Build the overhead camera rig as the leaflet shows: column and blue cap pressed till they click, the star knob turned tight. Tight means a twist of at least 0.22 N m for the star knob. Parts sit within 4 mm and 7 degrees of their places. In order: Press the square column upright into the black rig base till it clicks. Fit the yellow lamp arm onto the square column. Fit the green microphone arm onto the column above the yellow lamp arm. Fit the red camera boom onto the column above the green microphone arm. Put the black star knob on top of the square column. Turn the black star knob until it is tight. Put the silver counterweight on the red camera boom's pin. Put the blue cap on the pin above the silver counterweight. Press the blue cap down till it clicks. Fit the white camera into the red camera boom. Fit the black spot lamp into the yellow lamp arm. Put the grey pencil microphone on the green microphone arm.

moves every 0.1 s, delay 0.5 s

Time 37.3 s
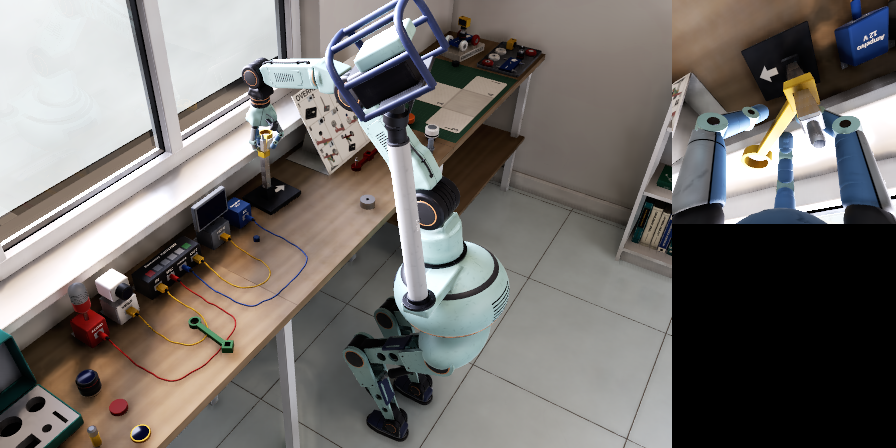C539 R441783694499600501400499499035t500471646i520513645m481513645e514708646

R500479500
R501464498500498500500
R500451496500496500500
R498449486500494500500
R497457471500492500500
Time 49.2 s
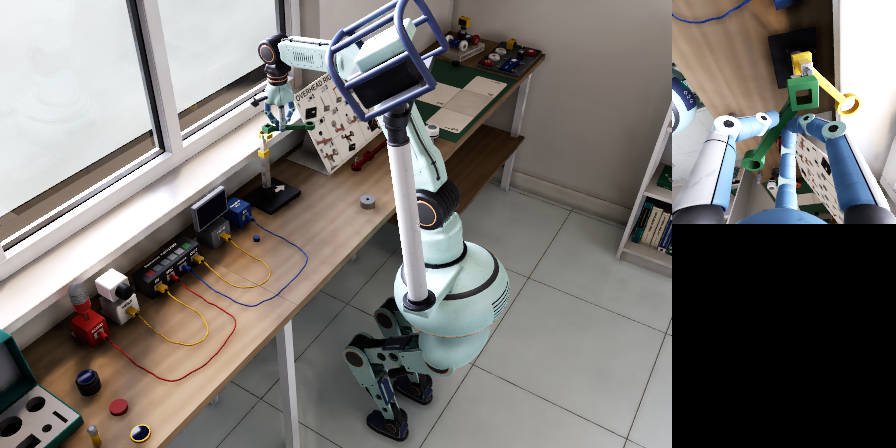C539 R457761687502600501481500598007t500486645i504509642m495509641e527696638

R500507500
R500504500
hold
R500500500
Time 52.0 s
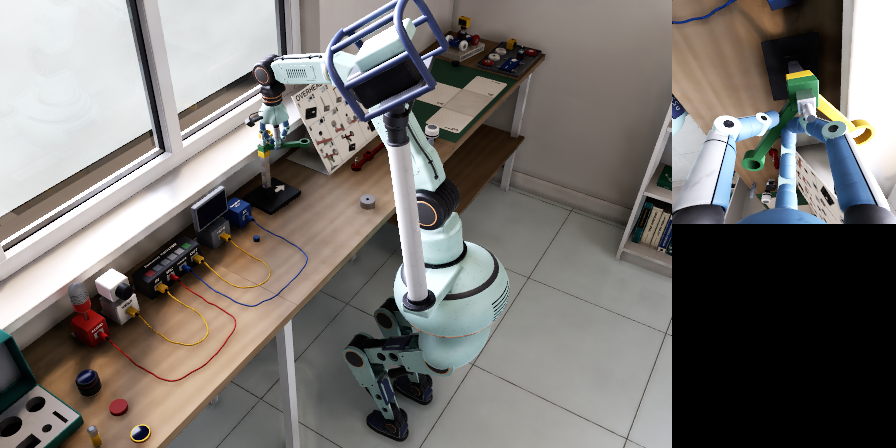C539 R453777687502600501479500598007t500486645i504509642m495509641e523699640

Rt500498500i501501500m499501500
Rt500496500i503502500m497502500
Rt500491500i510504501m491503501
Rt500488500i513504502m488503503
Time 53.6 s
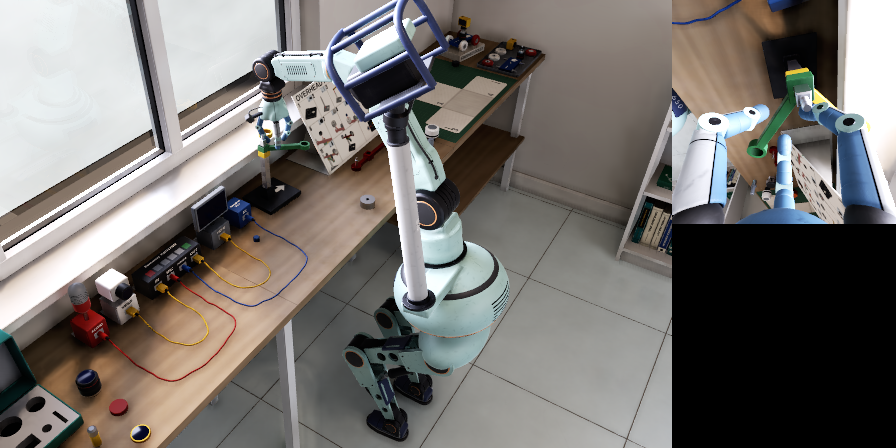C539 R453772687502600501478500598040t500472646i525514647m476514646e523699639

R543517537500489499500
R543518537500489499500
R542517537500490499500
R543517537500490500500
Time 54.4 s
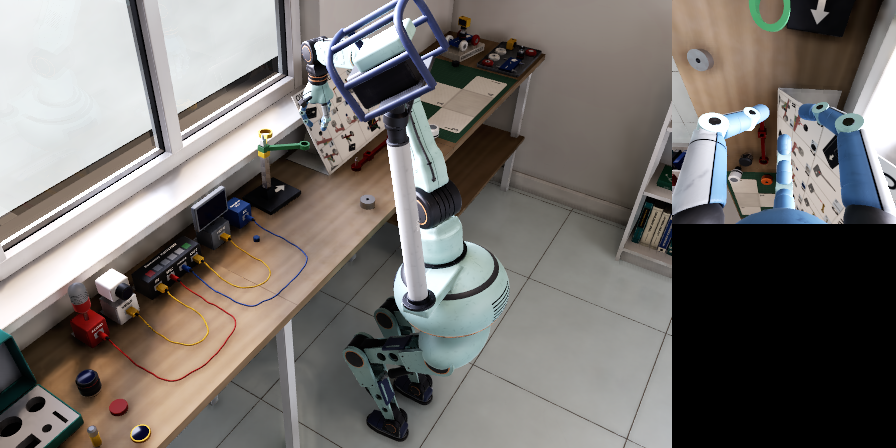C539 R488776717501600500451500587040t500472646i524514647m476514647e534696645

R542520536500490500500
R541523535500490499500
R537530532500490499500
R531539527500490500500
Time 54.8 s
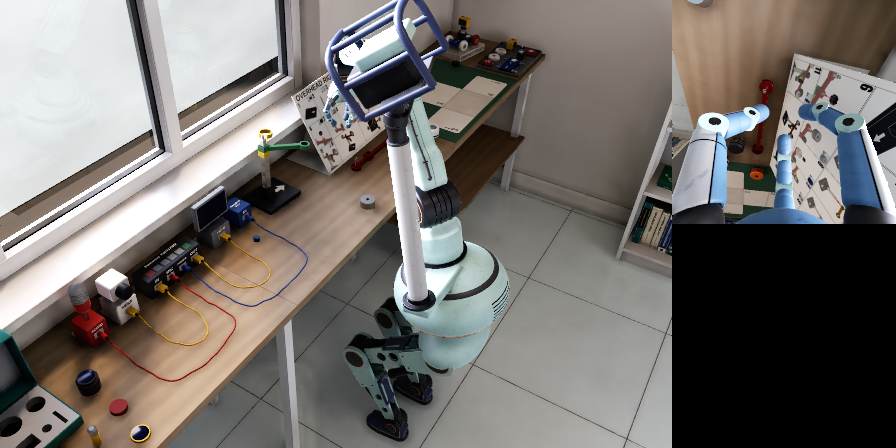C539 R507783733501600500438500578040t500472646i524514647m476514647e537699654

R522542519501491500500
R512539510501493500500
R504530503501496500500
R501521501
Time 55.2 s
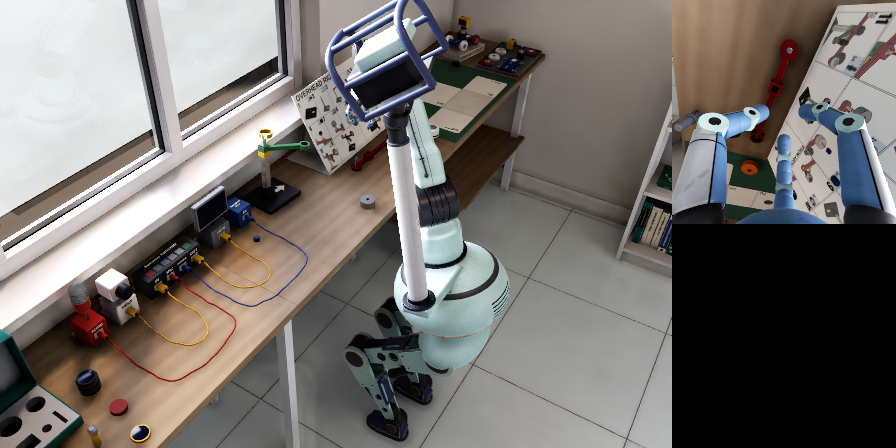C539 R525793749501600499426501567040t500472646i524514647m476514647e541706666

R500511500
hold
hold
hold
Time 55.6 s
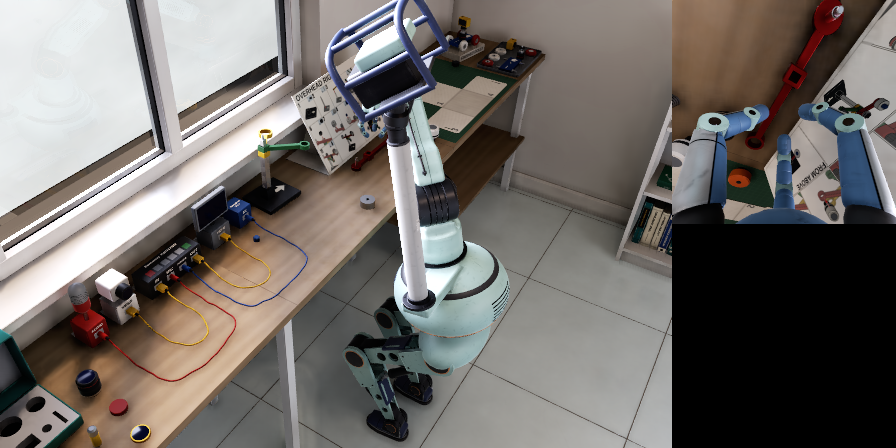C539 R533810756500600499419500558040t500472646i524514647m476514647e544714676

hold
hold
R499506499
R498512499
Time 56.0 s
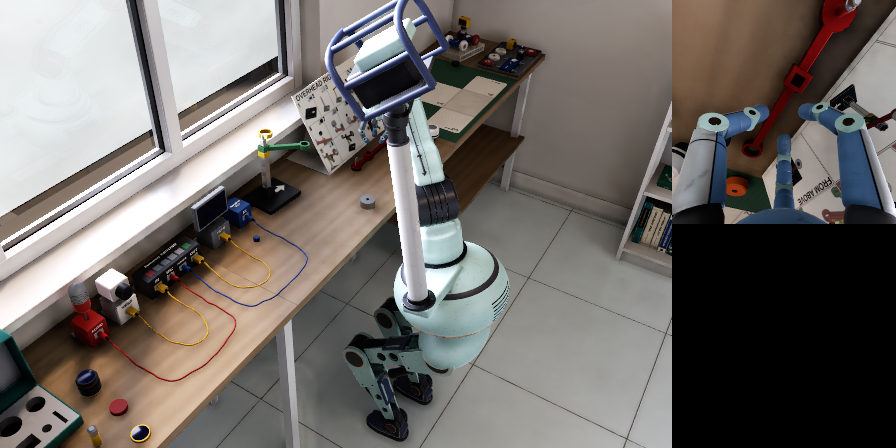C539 R534814756500600500418500558040t500472646i524514647m476514647e543715678

R498518500
R500521500
R500520500
R500515500
R500510500
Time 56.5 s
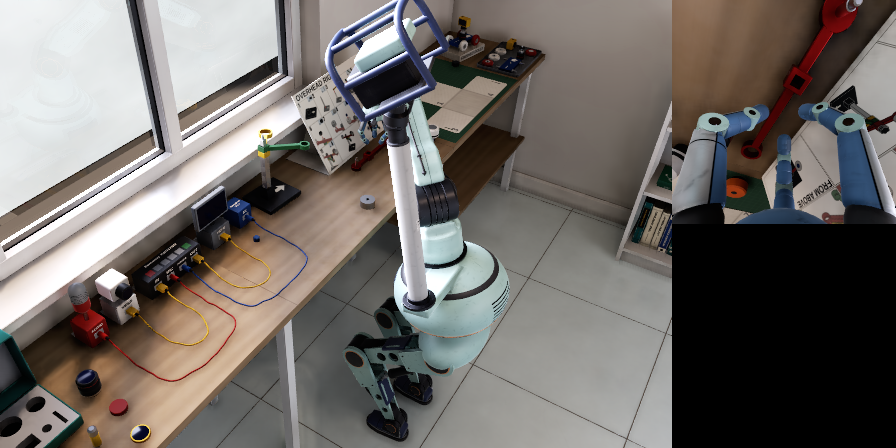C539 R533816756500600500418500558040t500472646i524514647m476514647e543716678

R500506500
hold
hold
hold
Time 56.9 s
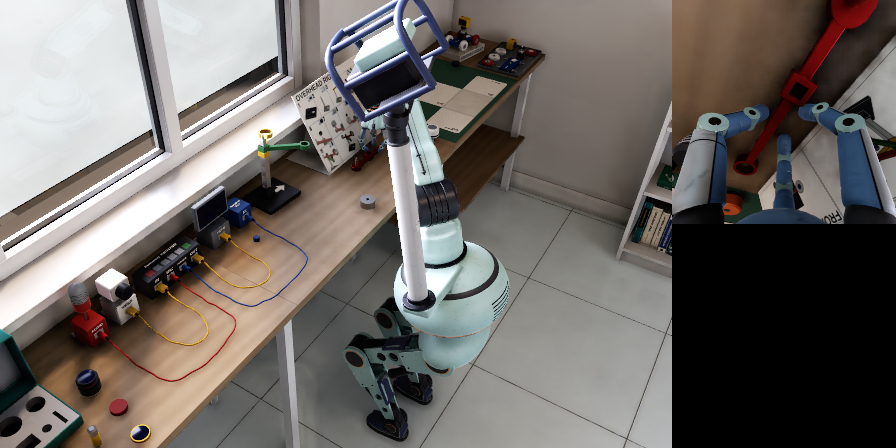C539 R533824756500600500418500558040t500472646i524514647m476514647e542719681

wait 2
Rt500504501i495497500m504497500
hold
Rt500505500i495497500m505497500
Rt500506500i495497500m505497500
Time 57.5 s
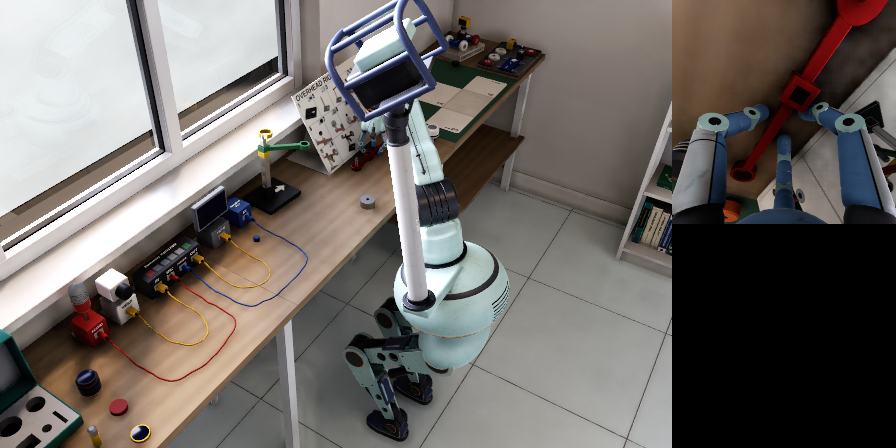C539 R533826756500600500418500558040t500472646i524514647m476514647e542720681

Rt500506500i495497500m505497500
Rt500505500i495497500m505497500
Rt500500499i495497500m505497500
Ri495497500m505497500
Ri495497499m505497499
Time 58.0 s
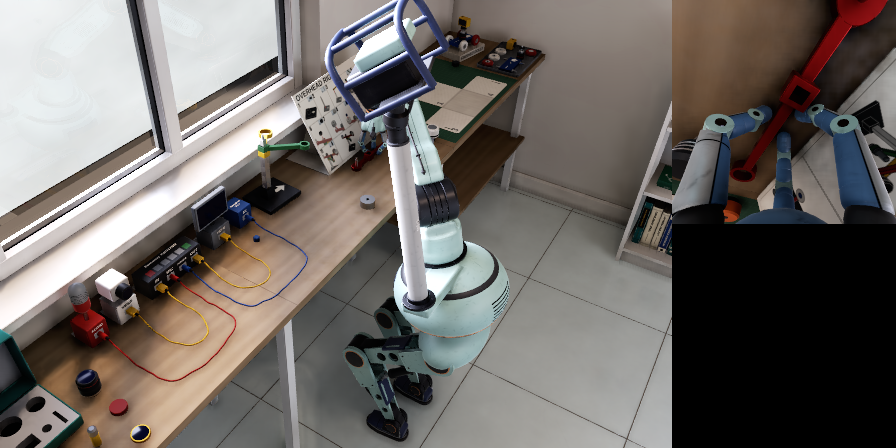C539 R533826756500600500418500558030t500476647i520511647m480511647e542720681

Ri494497499m505497499
Ri495497499m505497499
Ri500499500m505497500
Rt500500501
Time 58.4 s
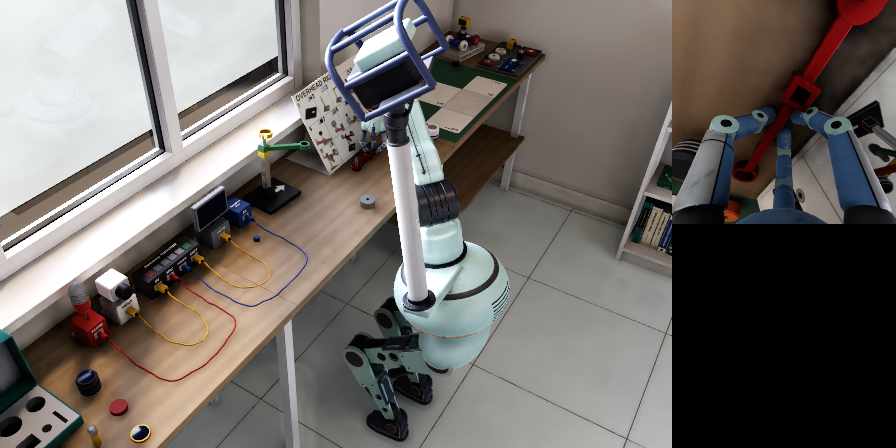C539 R533826756500600500418500558020t500480647i514508647m485509647e542720681

Rm505497500
Rt500501499i498499499m502498498
Rt500519491i477487484m522486483
Rt500535477i461478461m537478459
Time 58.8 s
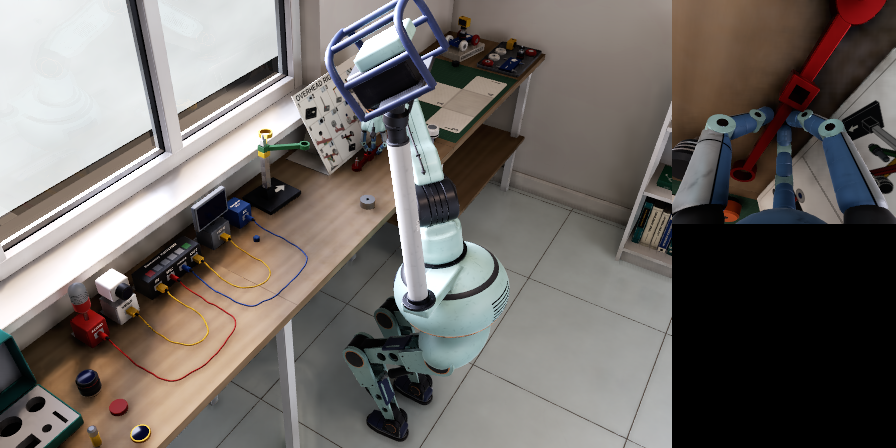C539 R533826756500600500418500558014t500478646i509506647m490506647e542720681

Rt500543466i457475442m542475441
Ri459476444
Rt500541468
R500499500i459475444
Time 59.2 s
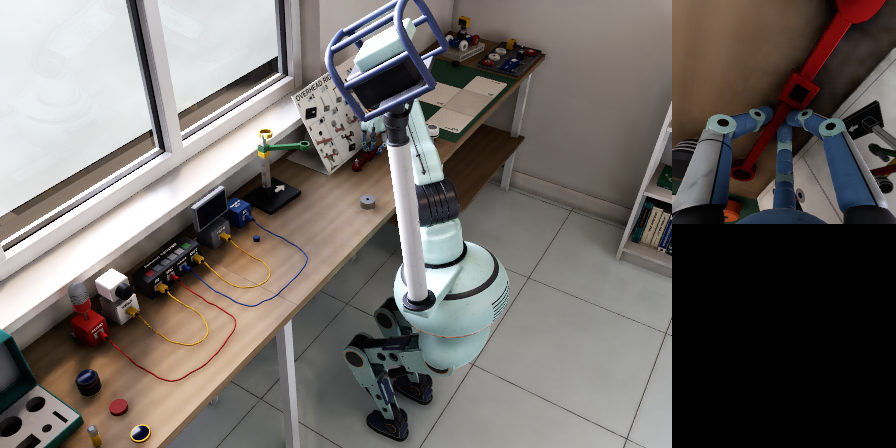C539 R533826756500600500418500558012t500477647i509505646m494505647e542720681

hold
hold
hold
hold
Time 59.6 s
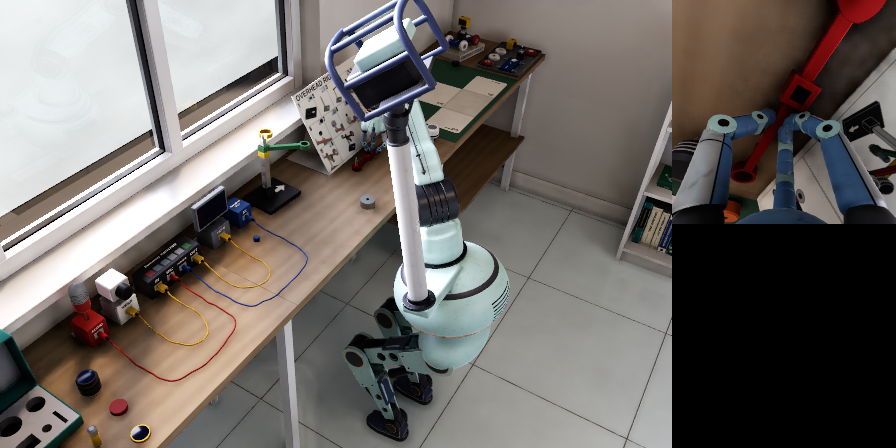C539 R533826756500600500418500558005t500482645i505504644m496505645e542720681

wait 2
R500486500
R500470500
R499455499
R496445497
R490443493499501500500
R482446488
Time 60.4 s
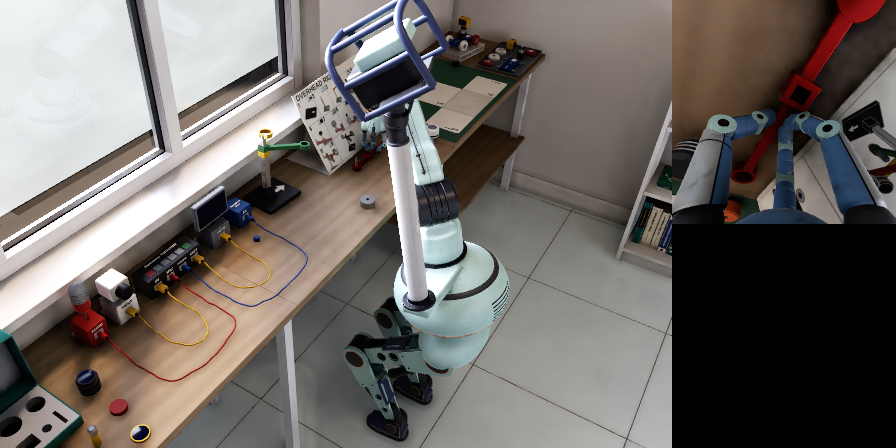C539 R533826756500600500418500558005t500482645i505504644m496505645e542720681

R473453483500501500500
R466458478
R461466474500501500500
R458472472
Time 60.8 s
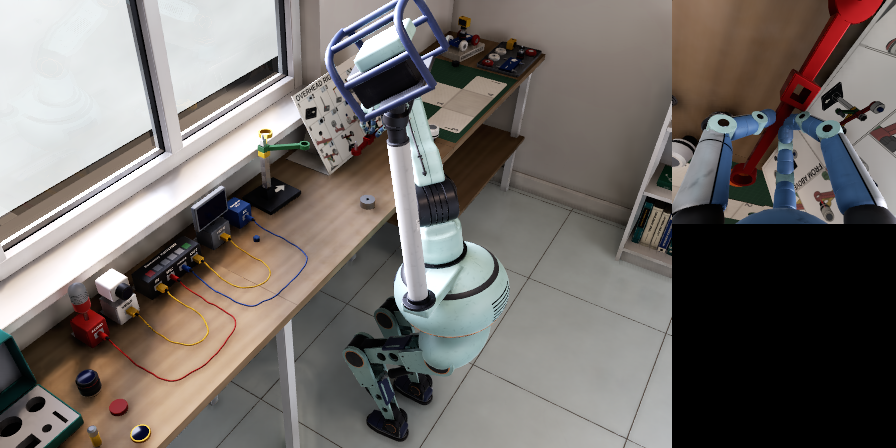C539 R532805755500600500418500558005t500482645i505504644m496505645e543713675

R456475470499501500500
R455475470500502501500
R456476471
R456475470t500539469
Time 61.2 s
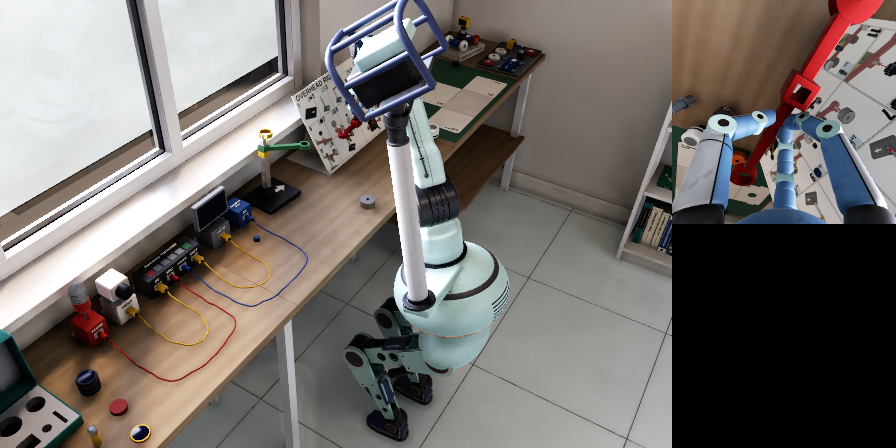C539 R519785747500600501419500559005t500482645i505505644m496505645e541705666

R455475470499501500500
R455475470
R455476471500501501500
R456476471500501501500
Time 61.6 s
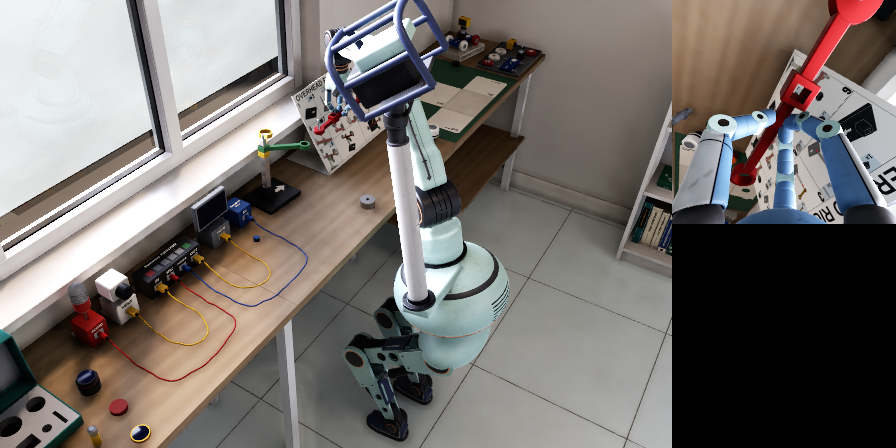C539 R500774734500600501421499561005t500482645i505505644m496505645e536701656

R456476471500501501500
R455477470500501501500
R455484469499501501500
R456493470499501501500
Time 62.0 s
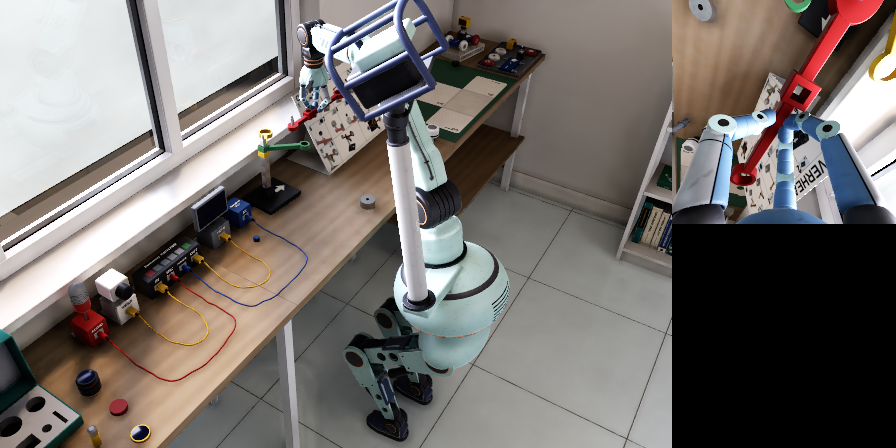C539 R480763721501600501421500562005t500482645i505505644m496505645e531700651

R466507478
R479519486
R491520493500501500500
R498514498
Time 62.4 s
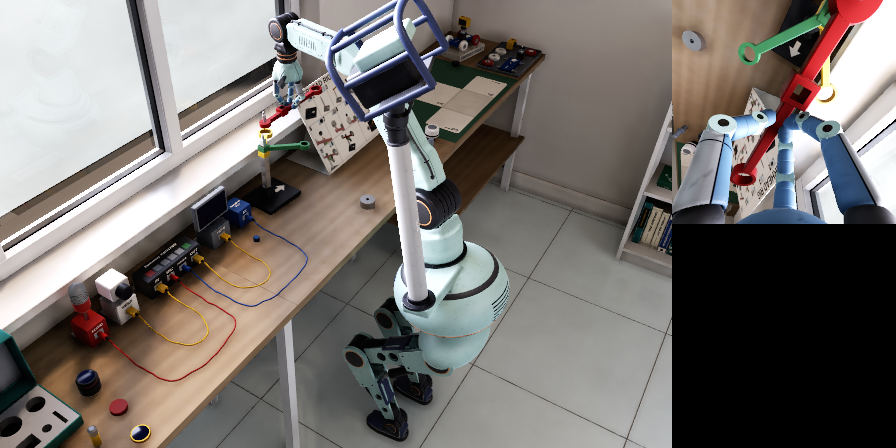C539 R460753707500600502422499563005t500482645i505505644m496505645e524702648

R500506500
hold
R500500500
hold
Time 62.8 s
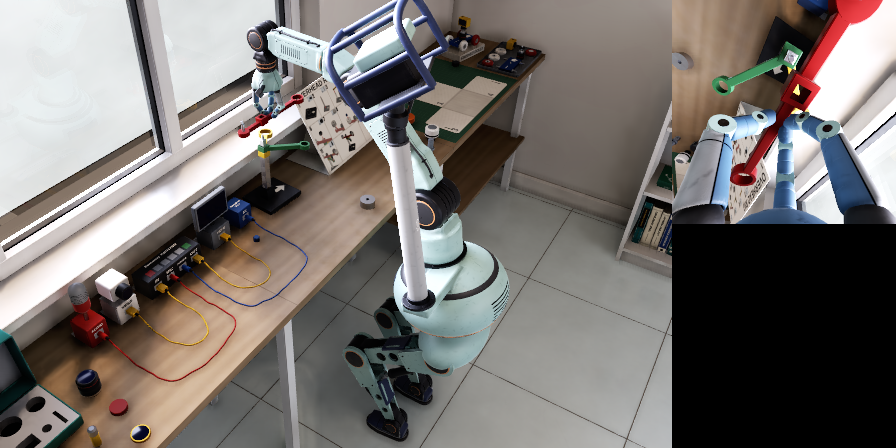C539 R447758699500600501423499564005t500482644i505505644m496505645e516707647

hold
hold
R501502496499499501500
R502505491499499502500
R502509487499499503500
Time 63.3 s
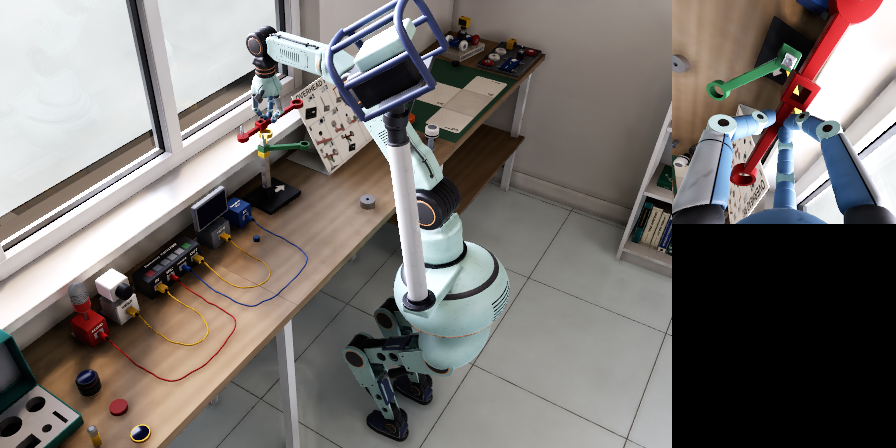C539 R447760699500600501424499565005t500482644i505505644m496505645e516706647

R502513486499498503500
R501514492499499502500
R500512497
R500509500
R500505500
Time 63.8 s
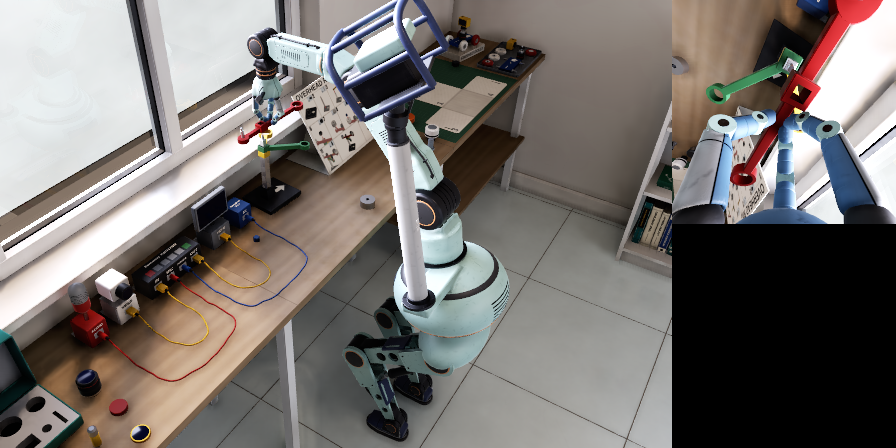C539 R447762697499600501423499564005t500482644i505505644m496505645e518705645

hold
R499502499
Rm541474442
hold
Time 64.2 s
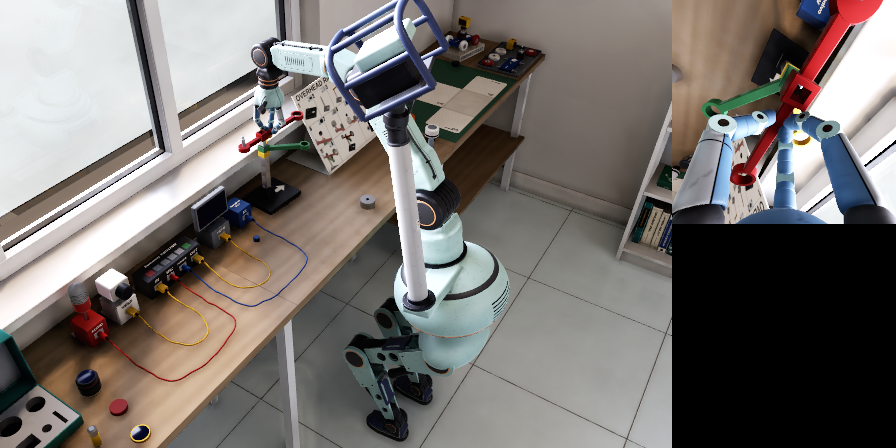C539 R447767693496600500422497563005t500482644i505505644m496505645e521702643

hold
R500500500
hold
R500502500
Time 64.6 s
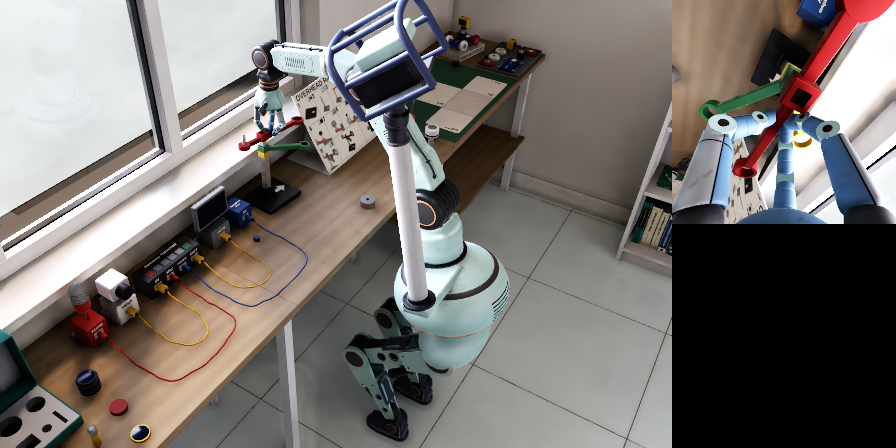C539 R448769693495600500422497563005t500482644i505505644m496505645e521702643

R500503500
R500504500
R500504500
R500504500
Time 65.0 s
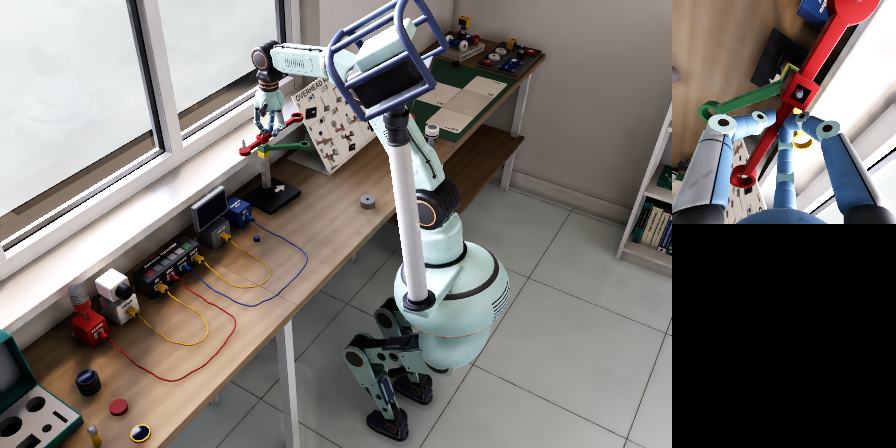C539 R448769693496600500422497563005t500482644i505505644m496505645e521702643

R500504500
R500503500
hold
hold
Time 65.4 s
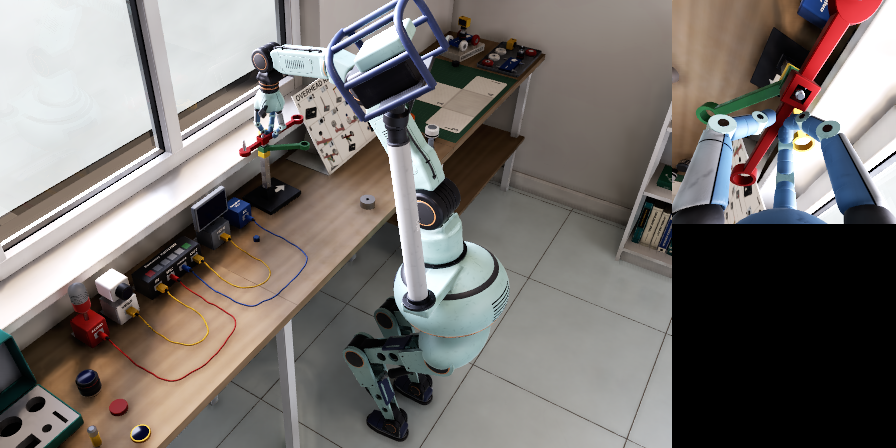C539 R448771693496600500422497563005t500482644i505505644m496505645e521702643

hold
Rt500522488i473484477m527483476
Rt500501500i499500500m501500500
Rt500498500i501501500m499501500
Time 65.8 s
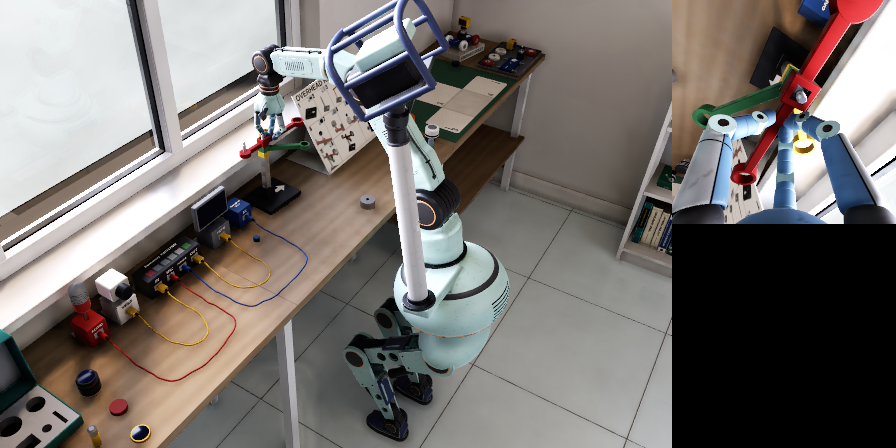C539 R448772693496600500422497563005t500482644i505505644m496505645e521702643

Rt500496500i503502500m497502500
Rt500490500i513507500m487507500
Rt500480500i519510500m479510500
Rt500485501i518509501m480509501
Rt500495501
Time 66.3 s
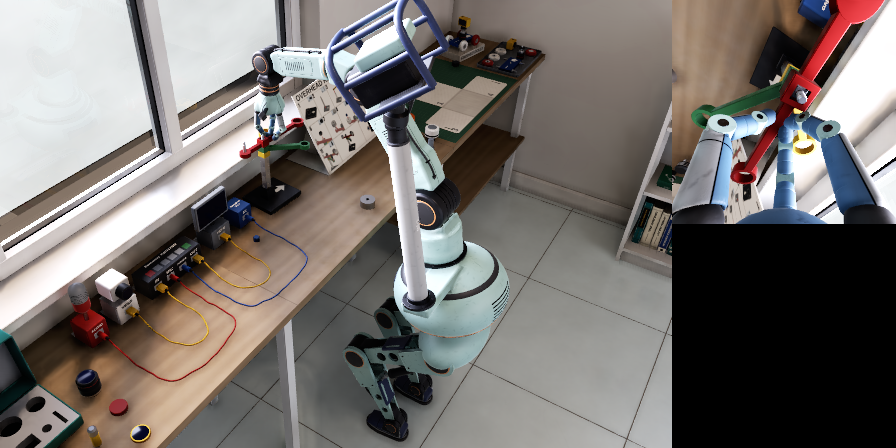C539 R448772693496600500422497563007t500481645i506505645m496505646e521702643

Rt500505501i506502501
hold
Rt500503500
hold
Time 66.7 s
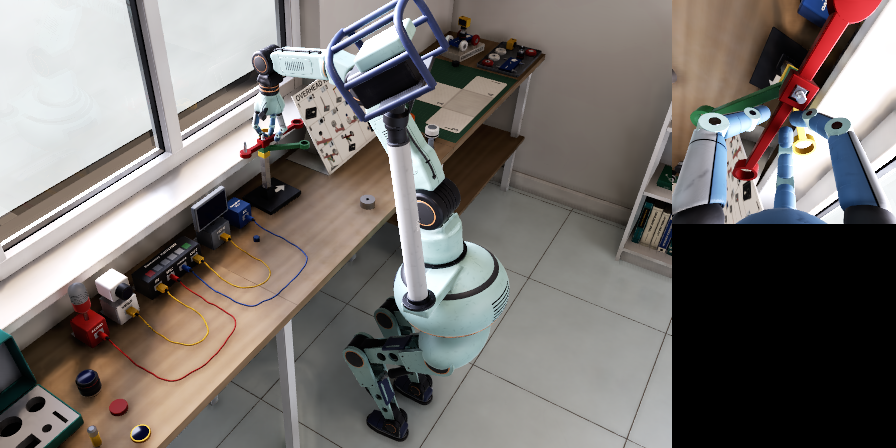C539 R448772693495600500422497563029t500470646i516511645m485511646e521702643

hold
hold
R500494500
R500483500
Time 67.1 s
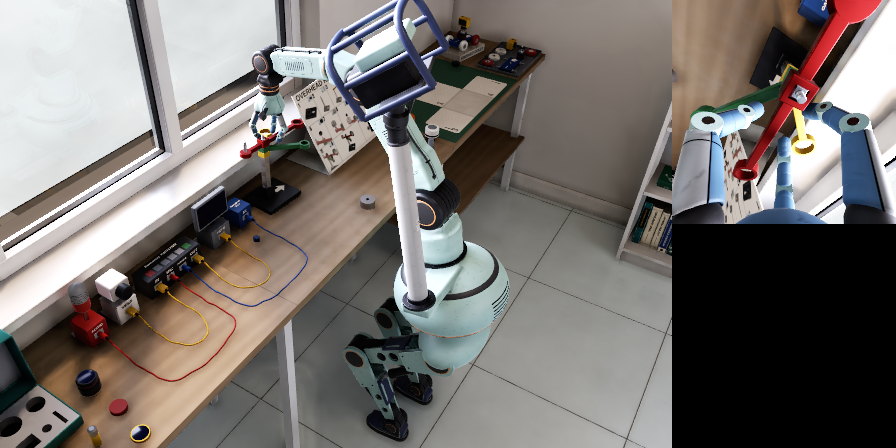C539 R448772693495600500422497563049t500466647i527516646m472516647e521702643

R504475508
R510471523
R513474530
R512481528
R509488521
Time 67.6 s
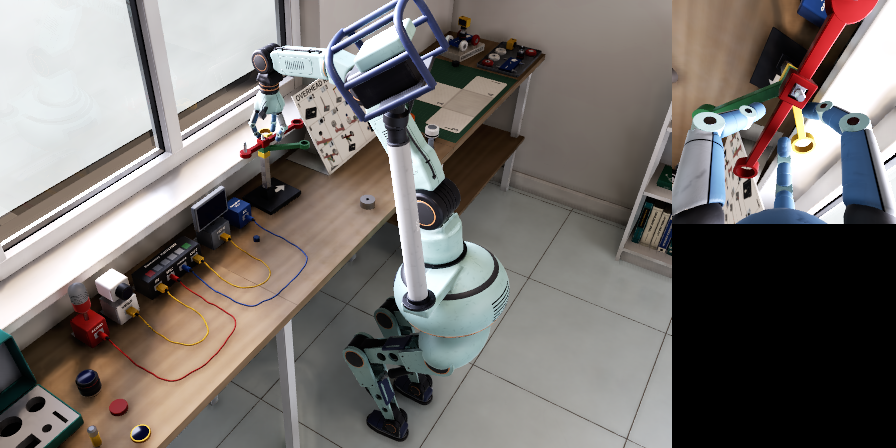C539 R448770693496600500422497563049t500467646i528516647m472517647e521702643

R506493514
R503496508
hold
hold
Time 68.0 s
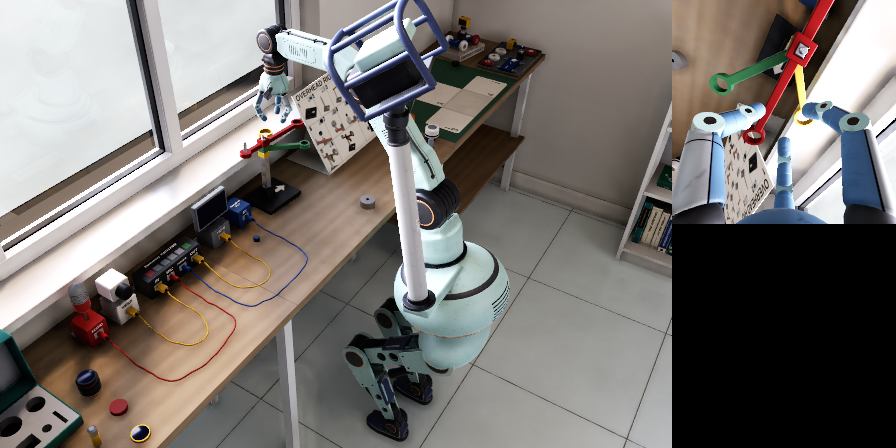C539 R452759703495600499422497563049t500467646i528516647m472517647e521703646

hold
hold
B500498500
B499495500
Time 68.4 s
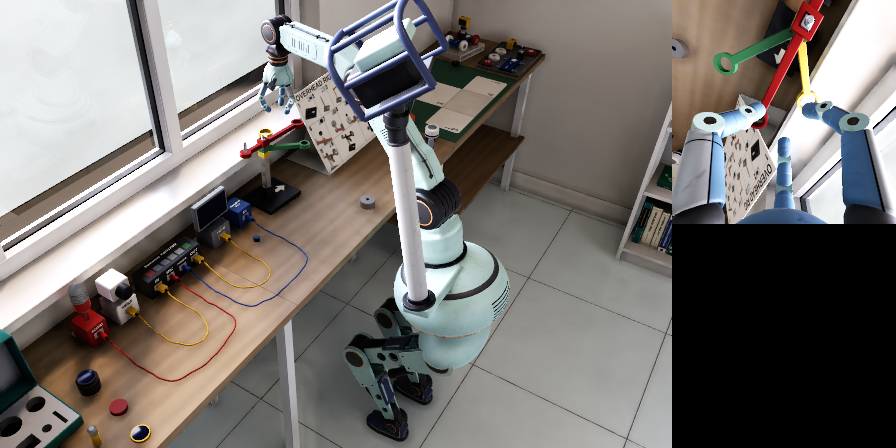C539 R454756708495600499422497563049t500467646i528516647m472517647e520706650

B499493500
B498490500
B498487500
B497485500
B497483500
B496481500
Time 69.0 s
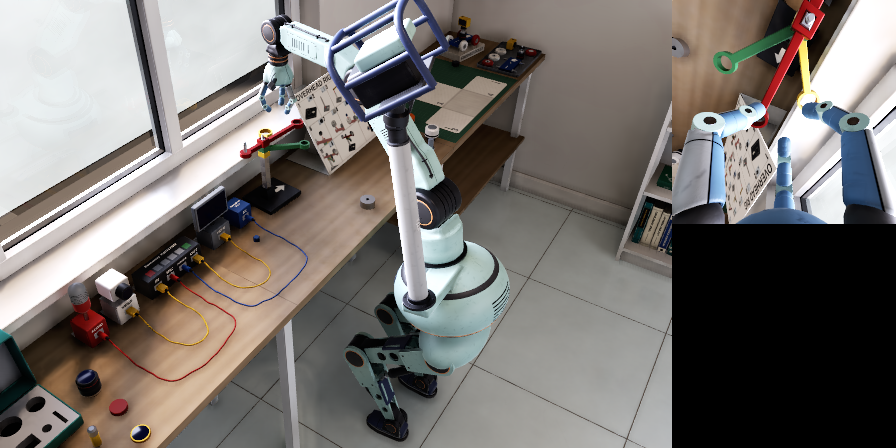C539 R454756709495600500422497563049t500467646i528516647m472517647e521706651

B496478500
B496476500
B495474500
B495472500
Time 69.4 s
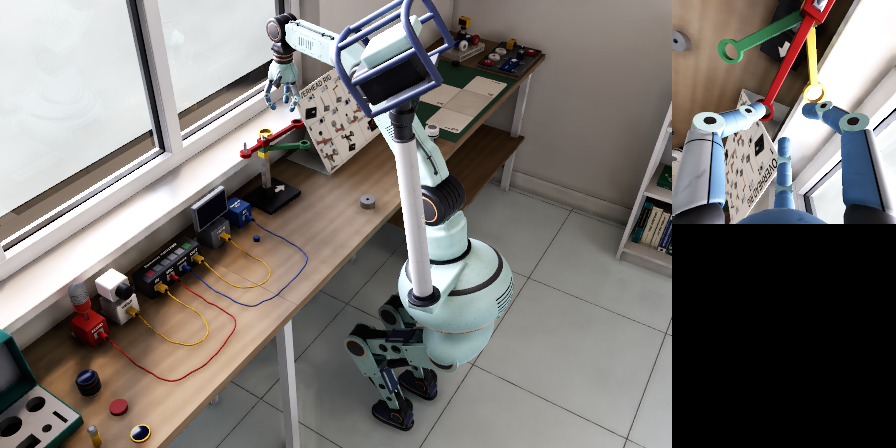C539 R458756713495600500422497563049t500467646i528516647m472517647e525706655

B495471500
B494469500
B494467500
B494466500
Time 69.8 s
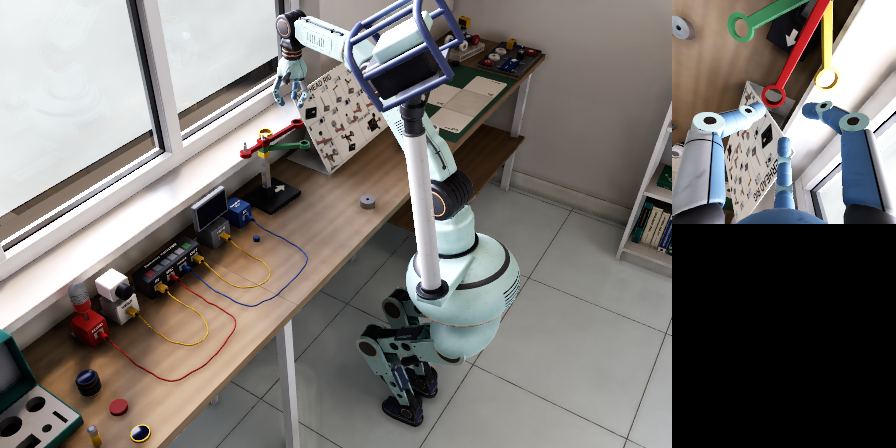C539 R465756719495600500422497563049t500467646i528516647m472517647e531706662

B493465500
B493464500
B493462500
B493462500
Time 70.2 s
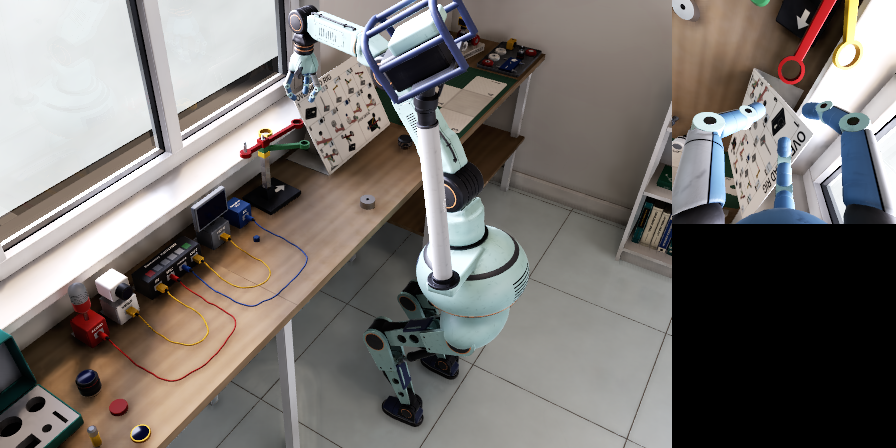C539 R474756729496600500422497563049t500467646i528516647m472517647e540706671

B493461500
B493460500
B493460500
B492461500
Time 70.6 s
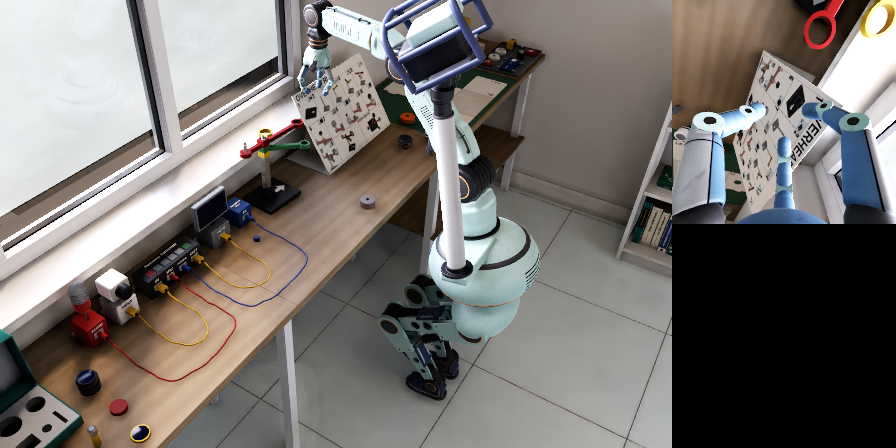C539 R485756740495600500422497563049t500467646i528516647m472517647e551706682

B492461500
B493460500
B493461500
B493462500
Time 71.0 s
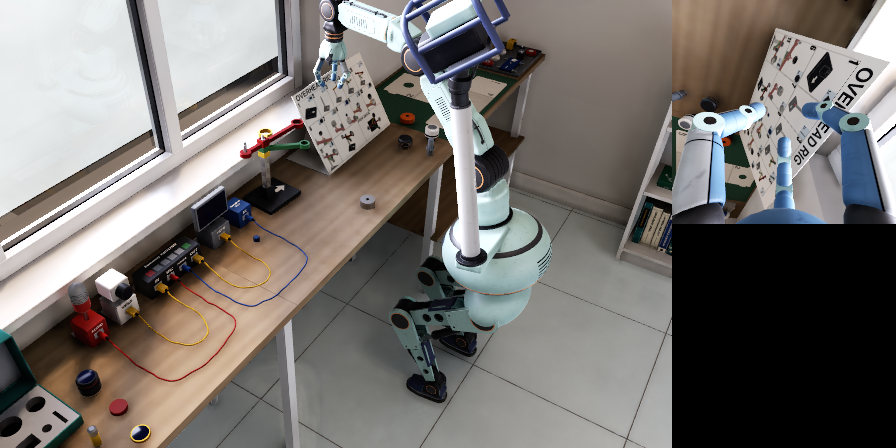C539 R497756752495600500422497563049t500467646i528516647m472517647e564706695

B493462500
B493463499
B493464499
B494465500
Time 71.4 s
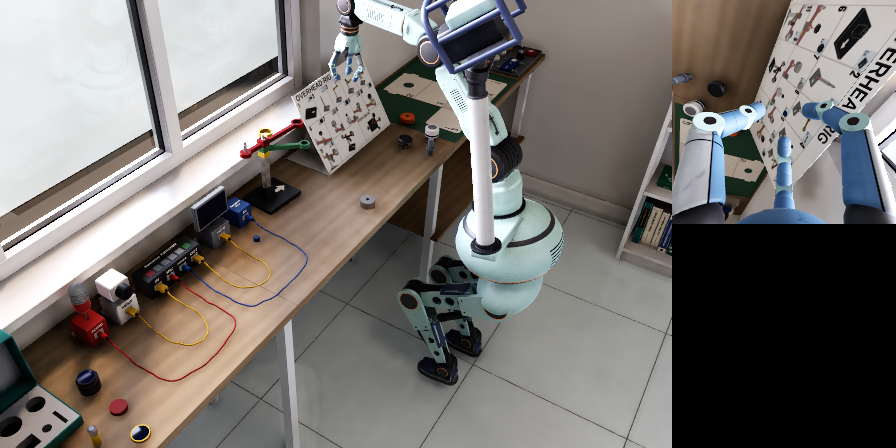C539 R510756765495600500422497563049t500467646i528516647m472517647e576706707

B494467501
B494469500
B494470500
B495471500
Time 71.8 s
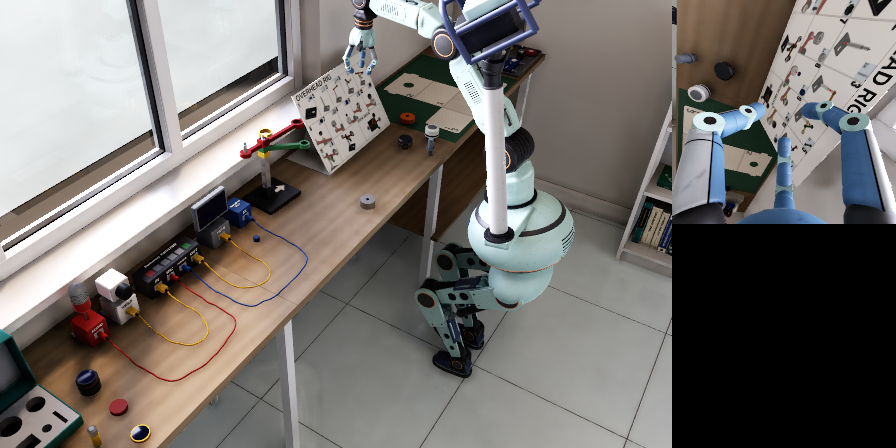C539 R522756777495600500422497563049t500467646i528516647m472517647e588706720

B495473500
B495475500
B496477500
B496479500
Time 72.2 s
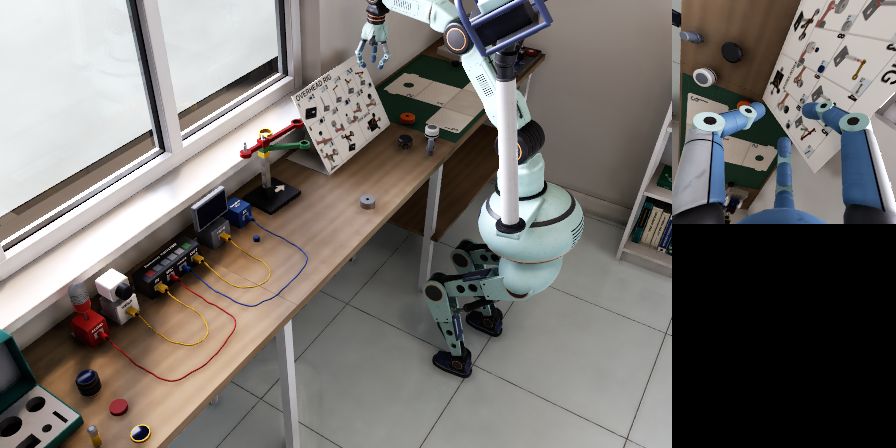C539 R533756788495600500422497563049t500467646i528516647m472517647e599706730

B497482500
B497484500
B497486500
B498489500
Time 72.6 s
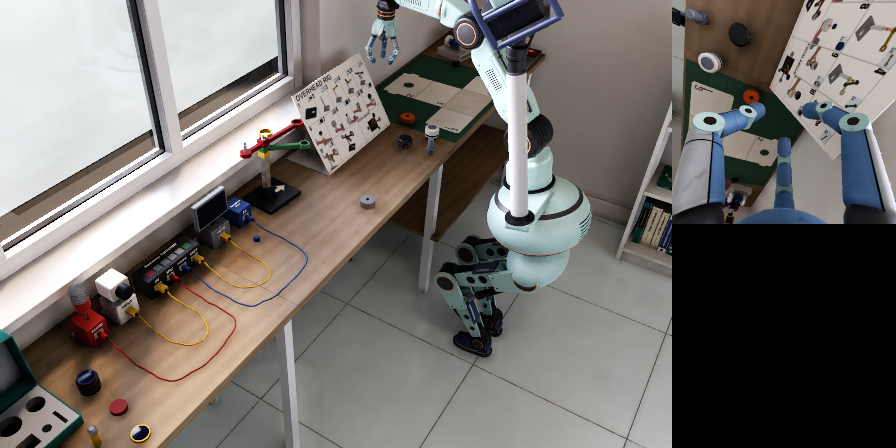C539 R541756797495600499422497563049t500467646i528516647m472517647e607706739

B499491500
B499493500
hold
B499499500
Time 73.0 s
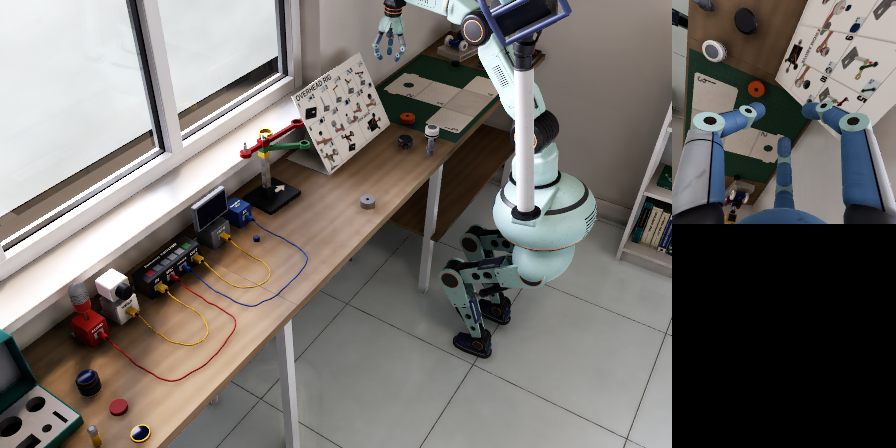C539 R547756803495600500422497563049t500467646i528516647m472517647e613706745

B500498500
B500495500
B499492500
B499489500
